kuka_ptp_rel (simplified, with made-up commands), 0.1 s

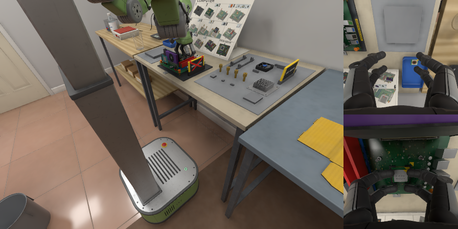R joints -45 16 14 65 140 118 97, 413 139 824, 0 0 -100, 3 100 0, 23, tips 18 -19 131, 18 19 131, -18 14 128, -18 -15 128. L joints 28 -1 41 78 108 162 -13, 453 397 952, 0 0 -100, 4 100 0, 66, tips 18 41 146, 18 -41 147, -18 -40 147, -18 40 147. Torso joints 782. Base. Camera -133 -555 1193, 37 65 -66, 80 -58 -13

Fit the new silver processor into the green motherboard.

R: PTP_REL {A1 0.02, A2 -0.16, A3 0.11, A4 0.13, A5 -0.08, A6 0.16, A7 -0.38}
R: GRIP(7.7)
R: SET_thumb({thumb_x 0.0, thumb_y -1.4, thumb_z 1.1})
R: SET_index({index_x 0.0, index_y 1.6, index_z 0.7})
L: GRIP(65.5)
